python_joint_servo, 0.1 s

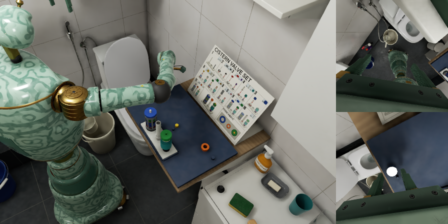R joints 85 47 -97 77 -120 90 44, 530 -337 59, 1 -1 -100, -64 -77 0, 47. L joints 135 38 -112 84 162 -121 83, 478 246 392, 0 0 -100, 0 -100 0, 110. Torso joints 420. Base. Camera -319 -826 1115, 53 30 -79, 50 -87 1
right.servo_j([1.483, 0.825, -1.698, 1.342, -2.089, 1.564, 0.764])
right.gripper.move(0.047)
left.servo_j([2.351, 0.669, -1.963, 1.462, 2.830, -2.119, 1.450])
left.gripper.move(0.110)
torso.move(0.420)
base.move(0.000, 0.000, 0.000)

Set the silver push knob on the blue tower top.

right.servo_j([1.456, 0.813, -1.695, 1.319, -2.089, 1.537, 0.769])
left.servo_j([2.351, 0.668, -1.963, 1.460, 2.830, -2.119, 1.449])
